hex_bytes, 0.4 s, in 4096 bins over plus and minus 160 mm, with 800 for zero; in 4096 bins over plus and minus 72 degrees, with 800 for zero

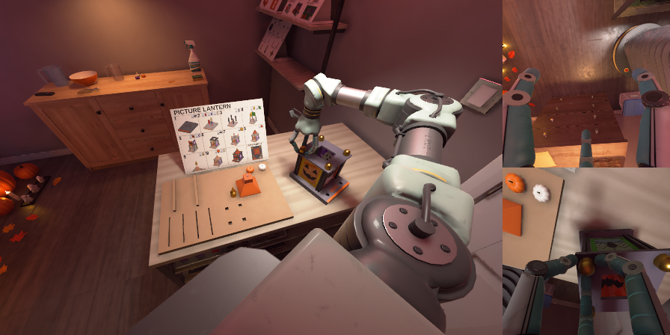R 212 479 574, 1 100 0, 99 -1 10, 31, tips 0 -24 146, 20 12 146, -21 12 146. L -567 381 -187, 0 100 0, 76 0 64, 142, tips 0 82 147, 71 -41 147, -71 -41 147. Base. Head -40 46. Camera 658, 0 72 70, 100 0 0

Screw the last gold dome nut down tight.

7FF8047FC7F88052B0D3680083B8007D87EA8018217E7801800800800800800800000800800800800800800800800800800800800800800
